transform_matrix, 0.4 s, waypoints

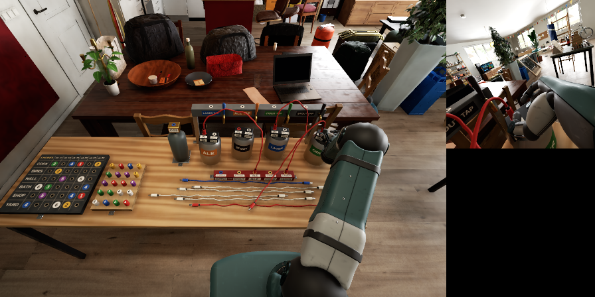R 732 -362 240, 89 13 -44, 17 -98 5, 14, tips 18 27 107, 18 68 108, 7 44 75. Base. Camera 18 171 949, 65 -1 -76, -1 -100 0
matrix: 0.429 0.170 0.887 0.732 0.119 -0.984 0.131 -0.362 0.896 0.049 -0.442 0.240; gripper: 0.014; thumb: 0.018 0.027 0.107; index: 0.018 0.068 0.108; middle: 0.007 0.044 0.075
base: 0.000 0.000 0.000

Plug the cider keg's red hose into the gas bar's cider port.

matrix: 0.624 0.364 0.692 0.620 0.426 -0.900 0.090 -0.302 0.655 0.239 -0.717 0.249; thumb: 0.018 0.026 0.107; middle: 0.007 0.044 0.074
